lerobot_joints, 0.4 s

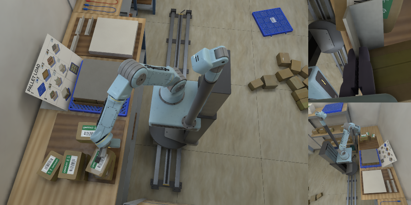R joints -39 33 18 102 -33 52 140, 386 404 220, 9 1 -100, 99 8 9, 2. Torso joints 591. Base. Camera 109 619 1391, 4 -39 -92, -99 -12 0
{"j1.pos": -39.5, "j2.pos": 32.8, "j3.pos": 18.2, "j4.pos": 102.0, "j5.pos": -33.0, "j6.pos": 52.0, "j7.pos": 140.1, "grip.pos": 3, "t1.pos": 590.8, "forward.pos": 0.0, "left.pos": 0.0, "turn_left.pos": 0.0}

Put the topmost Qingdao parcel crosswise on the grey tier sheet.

{"j1.pos": -20.7, "j2.pos": 26.9, "j3.pos": 24.4, "j4.pos": 114.3, "j5.pos": -32.7, "j6.pos": 44.5, "j7.pos": 116.6, "grip.pos": 0, "t1.pos": 591.2, "forward.pos": 0.0, "left.pos": -0.2, "turn_left.pos": 0.0}
